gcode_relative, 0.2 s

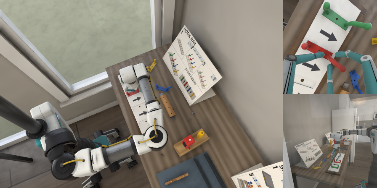R 530 99 60, 16 14 -98, 98 -15 14, 34, tips 0 -23 200, 20 12 200, -20 11 199. Base. Camera 350 -448 1176, 15 40 -90, 85 -51 -9

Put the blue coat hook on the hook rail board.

G91 G1 X2.0 Y-5.9 Z35.0 A-0.6 B-0.8 C-3.5 S33.0
